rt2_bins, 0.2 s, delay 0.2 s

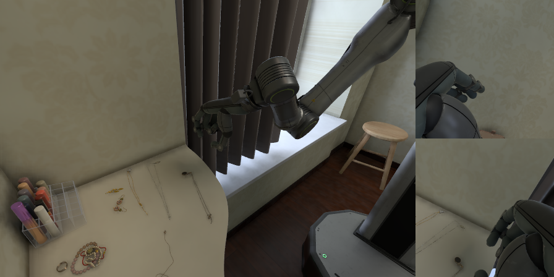R 662 -460 130, 29 -10 -95, 7 -99 12, 24, tips 20 27 128, 20 85 130, 7 52 88, -12 48 78, -26 47 71. L 702 5 356, 48 -81 -35, -85 -32 -43, 114, tips 18 13 147, 25 -124 148, 5 -124 149, -15 -125 145, -33 -123 122. Camera 945 -77 443, -51 -68 -53, -80 60 -1

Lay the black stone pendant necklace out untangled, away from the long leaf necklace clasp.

1 128 128 128 128 128 128 202 128 128 128 128 128 128 128 128 128 128 128 128 128 128 128 128 128 128 128 128 128 0 128 128 128 128 128 128 128 128 128 128 128 128 128 128 128
